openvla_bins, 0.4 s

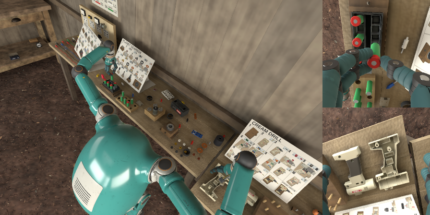R 299 360 883, -12 68 73, -51 -67 54, 126, tips 0 -75 146, 12 74 147, -12 74 147. L -389 -272 1465, -10 69 72, 70 -47 55, 8, tips 0 13 145, 12 -13 146, -12 -13 147. Base. Camera 1075, 11 -68 -73

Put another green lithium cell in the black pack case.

128 128 128 128 128 128 255 128 128 128 128 128 128 128 128 128 124 143 148 128 128 126 0 128 128 128 128 128 128 128 128 128 128 128 128
